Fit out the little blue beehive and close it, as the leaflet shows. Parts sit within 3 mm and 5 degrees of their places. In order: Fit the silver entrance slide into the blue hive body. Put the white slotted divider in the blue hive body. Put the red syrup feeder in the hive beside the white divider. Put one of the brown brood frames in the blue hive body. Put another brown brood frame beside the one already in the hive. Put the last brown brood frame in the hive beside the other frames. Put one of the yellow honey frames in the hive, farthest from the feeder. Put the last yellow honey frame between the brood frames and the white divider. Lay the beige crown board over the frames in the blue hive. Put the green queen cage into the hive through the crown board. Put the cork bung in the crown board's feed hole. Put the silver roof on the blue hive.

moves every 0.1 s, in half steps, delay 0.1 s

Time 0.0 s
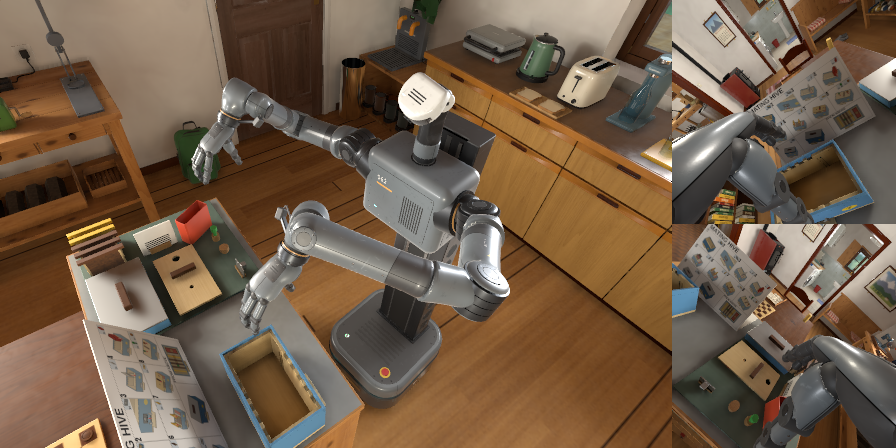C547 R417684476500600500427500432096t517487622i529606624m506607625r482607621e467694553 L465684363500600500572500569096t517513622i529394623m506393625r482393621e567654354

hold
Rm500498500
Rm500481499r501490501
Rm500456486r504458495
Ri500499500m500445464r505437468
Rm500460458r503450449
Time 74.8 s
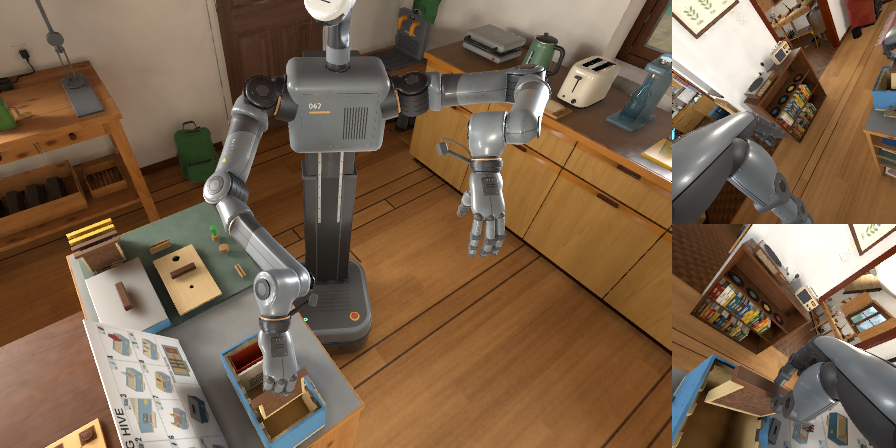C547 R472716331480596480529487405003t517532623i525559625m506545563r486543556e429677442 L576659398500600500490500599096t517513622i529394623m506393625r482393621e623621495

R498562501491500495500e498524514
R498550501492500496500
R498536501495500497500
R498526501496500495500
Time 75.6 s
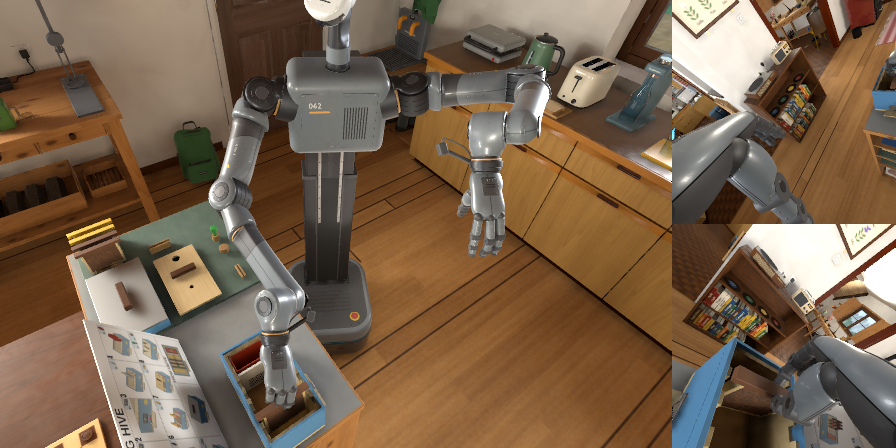C547 R472732331485595473528478407003t517532623i525559625m506545563r486543556e430682445 L576659398500600500490500599096t517513622i529394623m506393625r482393621e623621495

R501502502
R501506502
R501508502499498498500
R501510502
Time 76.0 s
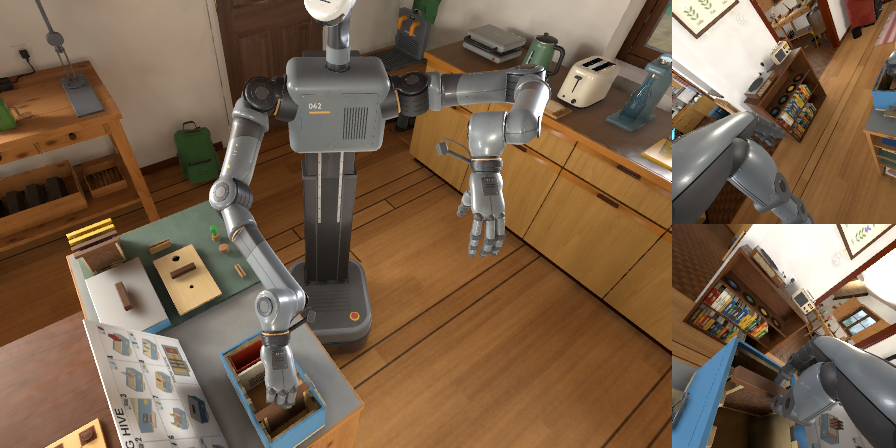C547 R472732331485595473528478407003t517532623i525559625m506545563r486543556e430683446 L576659398500600500490500599096t517513622i529394623m506393625r482393621e623621495

R500510500
R500510500
R500510500
R498508504
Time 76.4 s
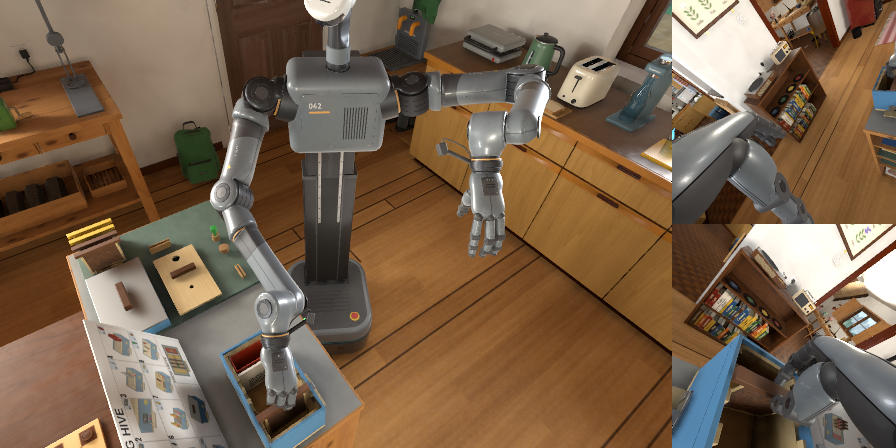C547 R472735331486595473529478407003t517532623i525559625m506545563r486543556e431684446 L576659398500600500490500599096t517513622i529394623m506393625r482393621e623621495

R498504507
R498502504507500505500
R500504497517502512500
R503506495517500512500
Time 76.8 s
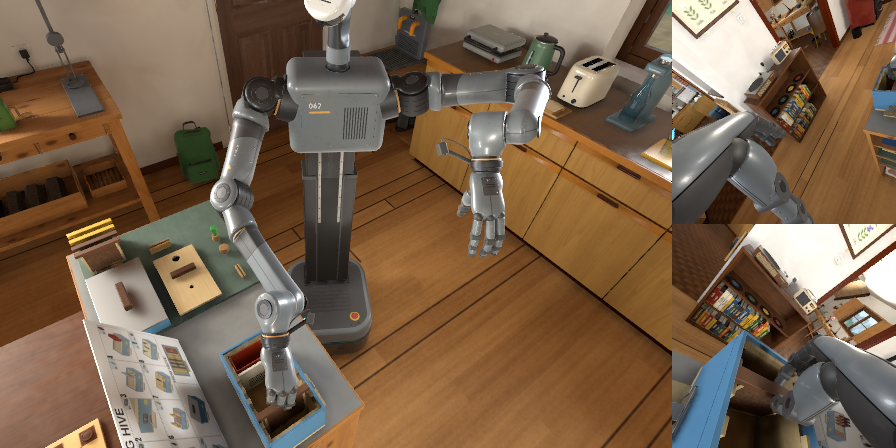C547 R472736332484595474529480407003t517533623i525559625m506545563r486543556e431683446 L576659398500600500490500599096t517513622i529394623m506393625r482393621e623621495

R503508498509500508500
R500508500
R498504501500500500500
hold
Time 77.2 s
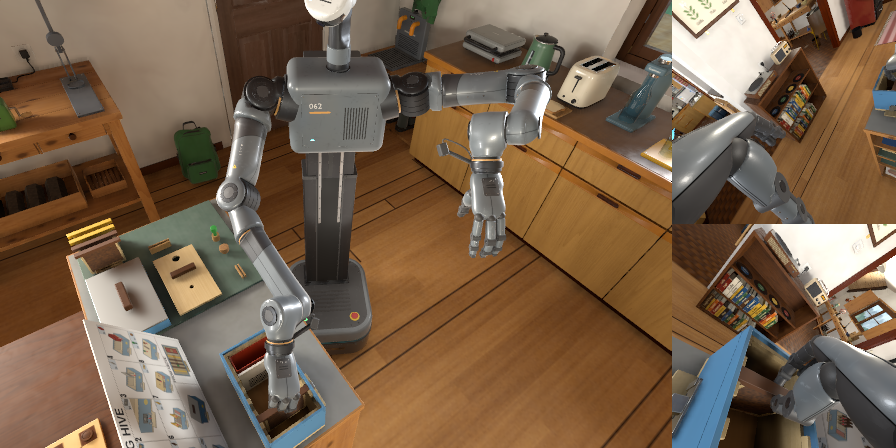C547 R472738331478596482530489405003t517533623i525560625m506545563r486543556e436681443 L576659397500600500490500599096t517513622i529394623m506393625r482393621e623621495

hold
hold
Rt501505499i500494499
R500498500t500501500i500499500
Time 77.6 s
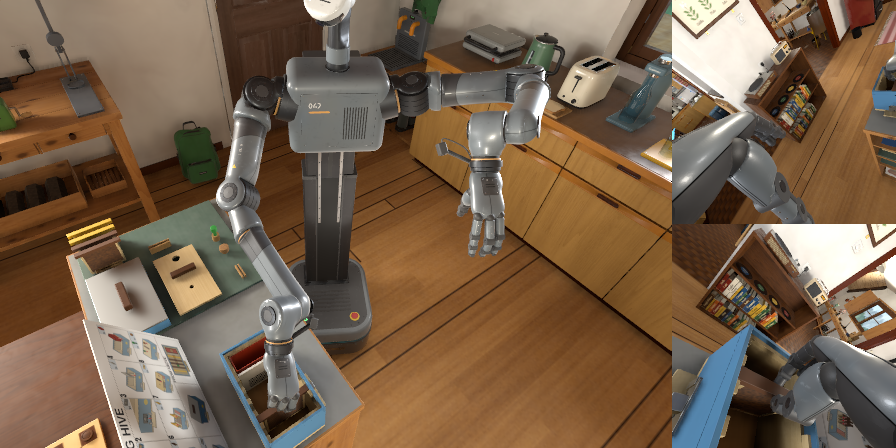C547 R472738331479596482530489405003t517533623i525560625m506545563r486543556e436681443 L576659397500600500490500599096t517513622i529394623m506393625r482393621e623621495

R500496500t500499500i500501500
R500496500t500499500i500501500
R500496500t500498500i500502500
R500494500t500498500i500502500
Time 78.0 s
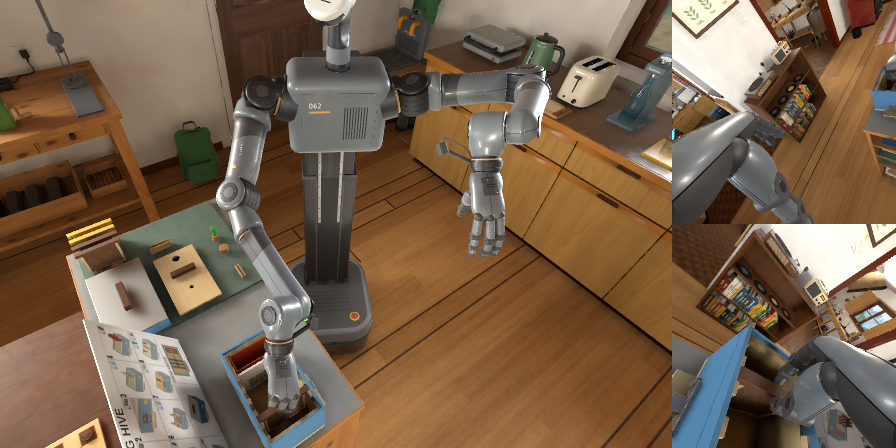C547 R472738331479596482530489405005t517531624i525561625m506545563r486543556e436680443 L576659398500600500490500599096t517513622i529394623m506393625r482393621e623621495

R500486503
R493474508502500499500i500502500m500499505r500498504
R474464518508500497500m500498507r500497506
R452460533512500493500m500499508r500498507
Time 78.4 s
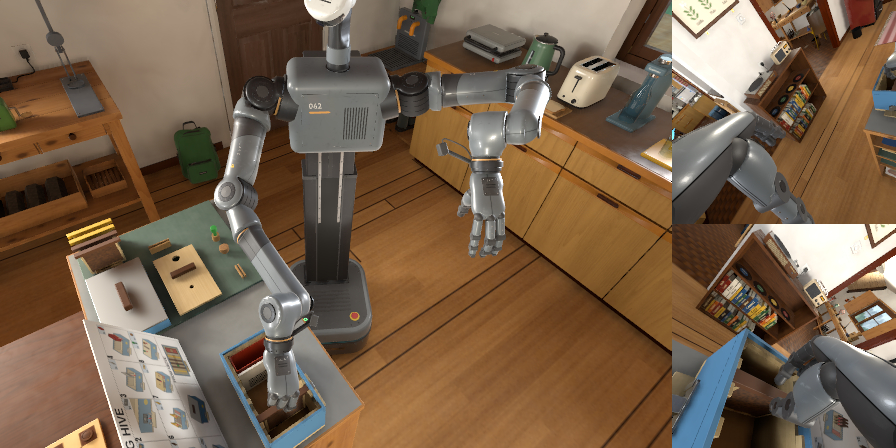C547 R471734332479596483530489405008t517529624i525563625m506544564r487542557e434680443 L576659397500600500490500599096t517513622i529394623m506393625r482393621e623621495

R431466549520500490500m500500506r500500506
R416474558523500487500m500501504r500500504e412488531
R413476561525500486500
R411478562526500487500r500500501
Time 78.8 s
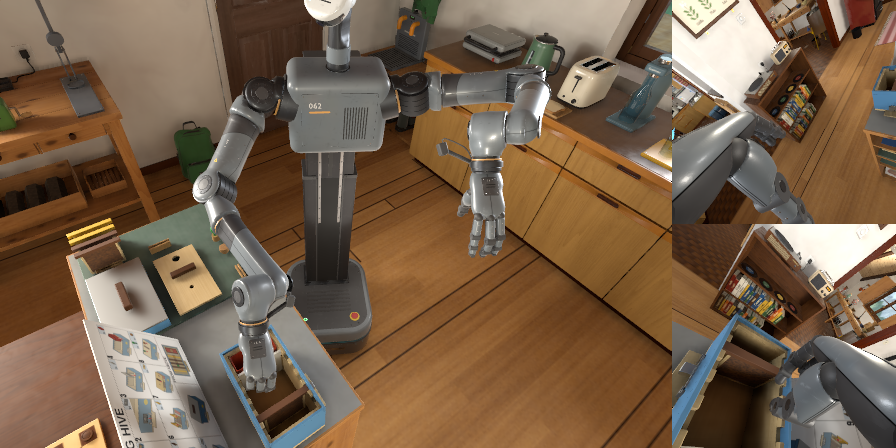C547 R458727342486599495529499404008t517529624i525564625m506543573r487540565e417679448 L576659398500600500490500599096t517513622i529394623m506393625r482393621e623621495

R413478561526500487500m500500501r500500501
R413478561527500486500
R413480561524500486500
R410482560523500487500
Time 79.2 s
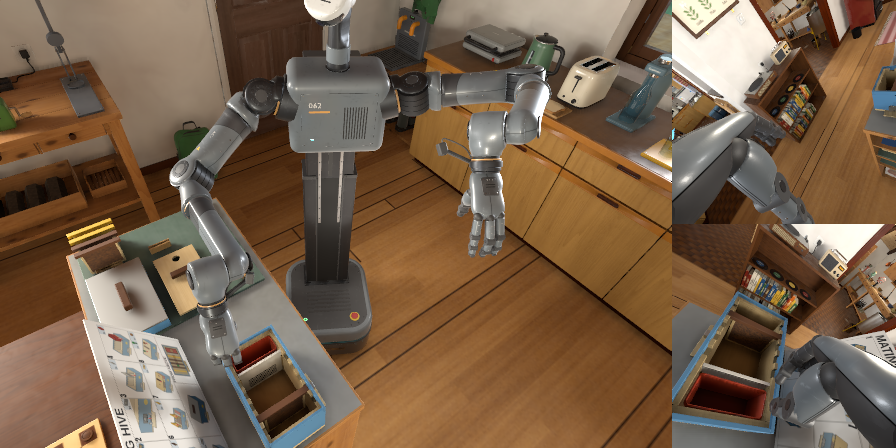C547 R436722358497599515530515406008t517529624i525564625m506544575r487540567e398674459 L576659398500600500490500599096t517513622i529394623m506393625r482393621e623621495

R411488562520500490500
R413496563515500493500
R414506565
R414512565
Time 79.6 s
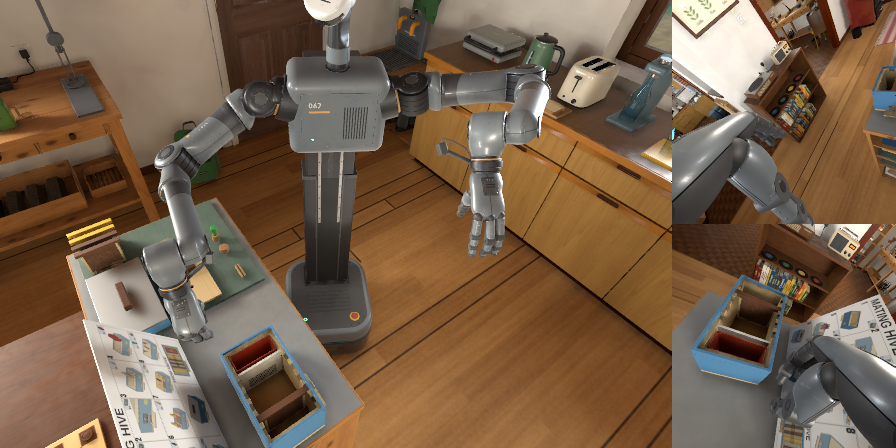C547 R420720370503596526531524408008t517529624i525564625m506544575r487540567e390671467 L576659398500600500490500599096t517513622i529394623m506393625r482393621e623621495

R414514565
R412512566
R415512567502500499500e465468566
R417514565
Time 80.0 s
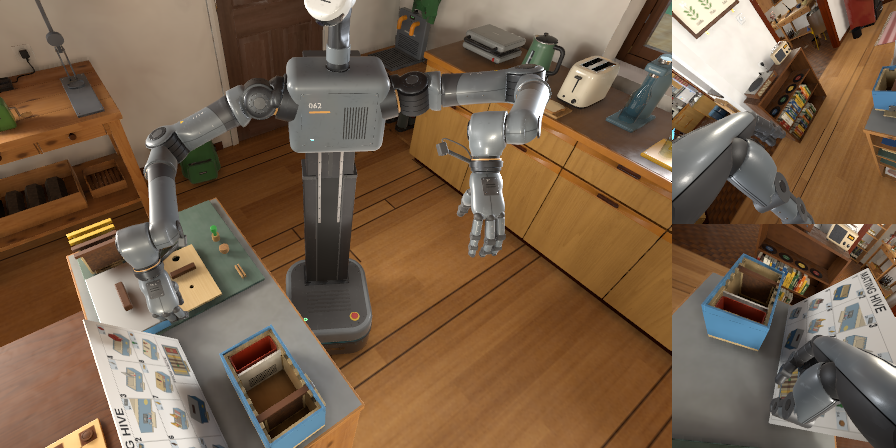C547 R398723386503596527531525408008t517529624i525564625m506544575r487540567e379665486 L576659398500600500490500599096t517513622i529394623m506393625r482393621e623620495

R415514564
R415512564
R415512564
R414514565500500500500
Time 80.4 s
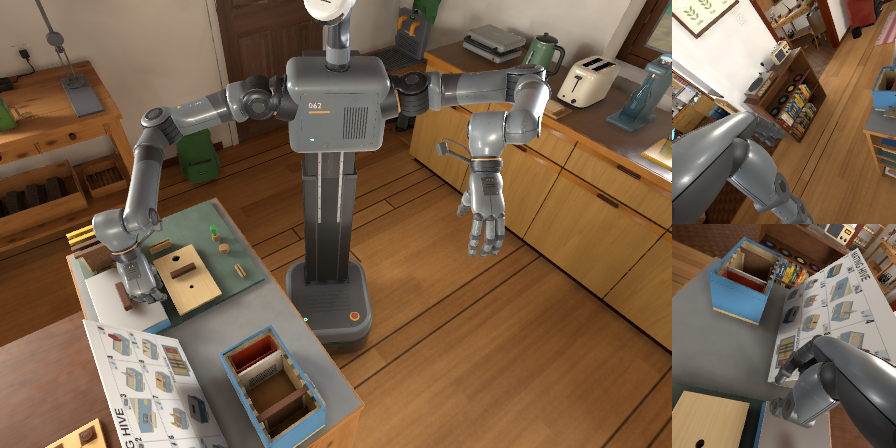C547 R379725401504596527531525408008t517529624i525564625m506544575r487540567e375659499 L576659398500600500490500599096t517513622i529394623m506393625r482393621e623620495

R415514564498498501500
R415512567495498504500
R418510567489500506500
R418510567483500508500
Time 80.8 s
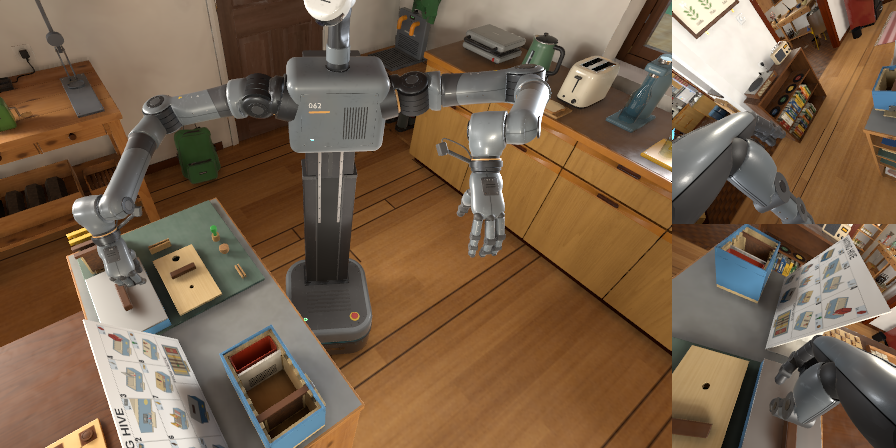C547 R360728416502597524532522408008t517529624i525564625m506544575r487540567e374658511 L576659397500600500490500599096t517513622i529394623m506393625r482393621e623620495

R418508567479500512500
R416508568477500513500
R415508567475500514500
R417508565475500514500
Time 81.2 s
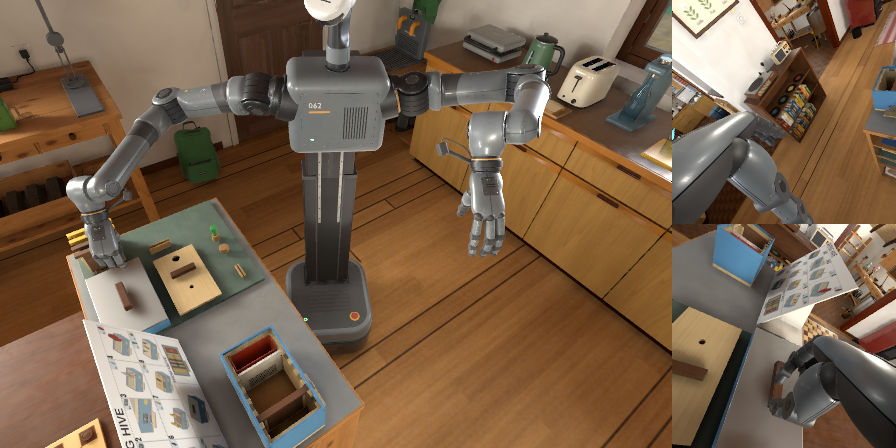C547 R341730430494600507530509405008t517529624i525564625m506544575r487540567e377663526 L576659398500600500490500599096t517513622i529394623m506393625r482393621e623620495

R415508567477500513500e519522544
R417510565477498513500
R424514559480498513500
R439518548483500511500
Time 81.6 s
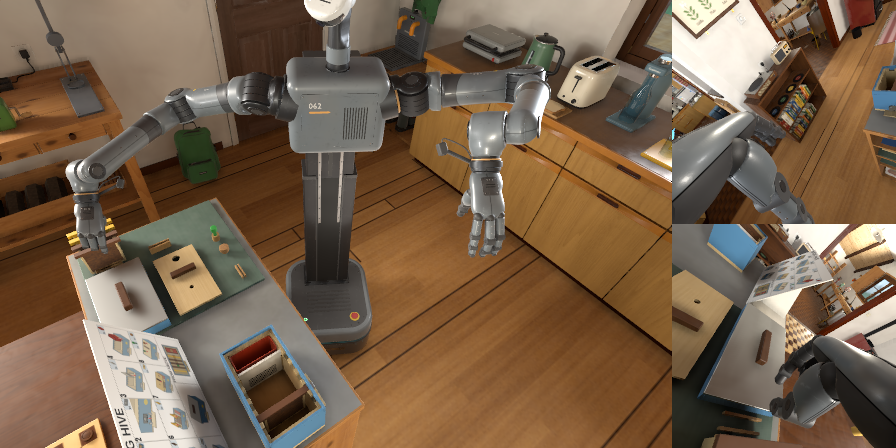C547 R322732445484598489531495405008t517529624i525564625m506544575r487540567e381669533 L576659398500600500490500599096t517513622i529394623m506393625r482393621e623621495

R461520531488500507500
R483520514
R497510502
hold
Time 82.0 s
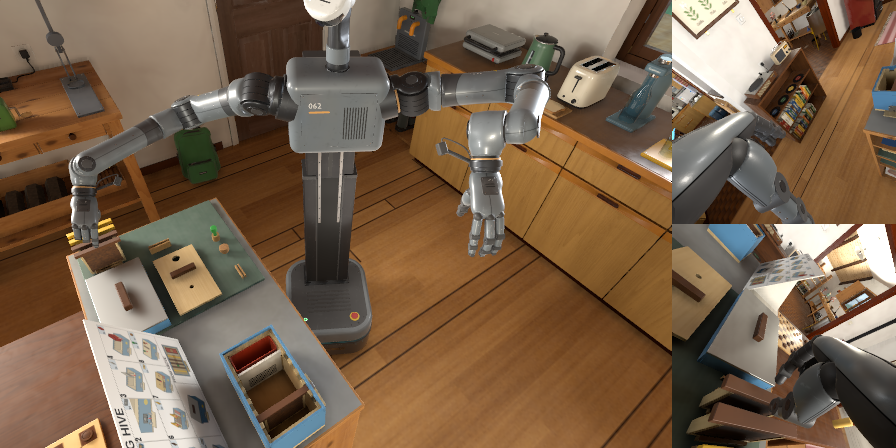C547 R315736450480596482531489406008t517529624i525564625m506544575r487540567e383673532 L576659398500600500490500599096t517513622i529394623m506393625r482393621e623621495

hold
R500500500
hold
R499504498
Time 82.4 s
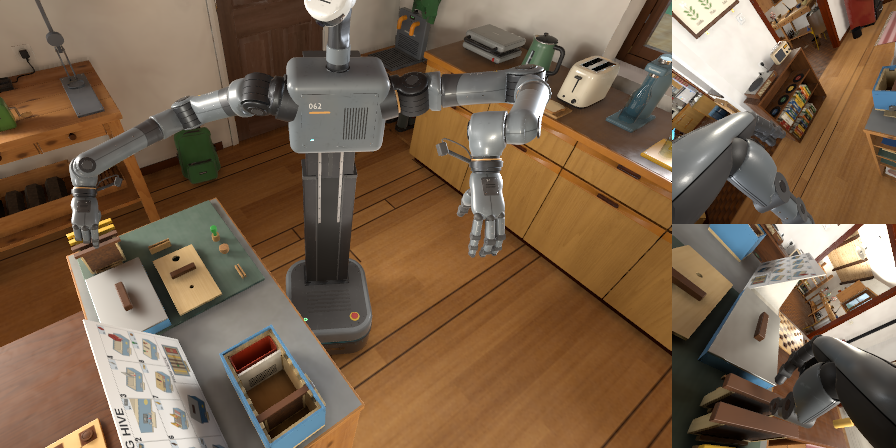C547 R315736450480596482531489406008t517529624i525564625m506544575r487540567e383673532 L576659398500600500490500599096t517513622i529394623m506393625r482393621e623621495

R499508498
R499512498
R500512500
R500510500
